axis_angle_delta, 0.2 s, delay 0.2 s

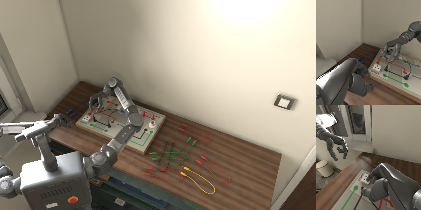R 521 -259 952, -53 35 -77, 55 83 0, 11, tips 15 28 124, 15 65 126, 6 44 74, -10 40 66, -21 39 60. L 426 -104 980, 0 -65 -76, -100 0 0, 12, tips 15 -28 125, 15 -65 126, 7 -44 74, -10 -40 66, -22 -39 60. Base. Camera -786 -246 2364, 64 -22 -74, -30 -95 2

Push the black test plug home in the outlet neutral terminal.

right position: -0.3 0.2 -0.8; rotation: 0.13 0.43 0.89 1.1; gripper: 1.2; thumb: 0.0 0.0 0.1; index: 0.0 0.0 0.0; middle: 0.0 0.0 -0.1; ring: 0.0 0.0 0.0; little: -0.1 0.0 0.0
left position: 0.0 0.0 0.0; gripper: 1.1; thumb: 0.0 0.0 0.0; index: 0.0 0.0 0.0; middle: 0.0 0.0 0.0; ring: 0.0 0.0 -0.1; little: 0.0 0.0 0.0
base: 0.0 0.0 0.0
